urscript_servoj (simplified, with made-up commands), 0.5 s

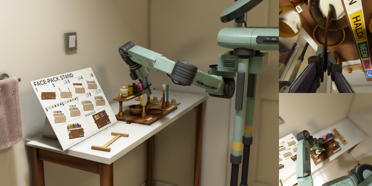R joints -82 107 76 102 43 106 88, 569 137 931, -30 -34 -89, 87 -49 -11, 4. Torso joints 544. Base. Camera -208 1742 1324, 45 -87 -22, -89 -46 0
servoj([-1.4338, 1.8737, 1.3258, 1.7816, 0.7445, 1.8575, 1.5351])
rq_move(247)
set_torso([0.544])
set_base([0.000, 0.000, 0.0000])

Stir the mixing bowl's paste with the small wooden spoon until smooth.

servoj([-1.4471, 1.8870, 1.3073, 1.7983, 0.7831, 1.8311, 1.5723])
rq_move(255)
set_base([0.000, 0.000, -0.0001])
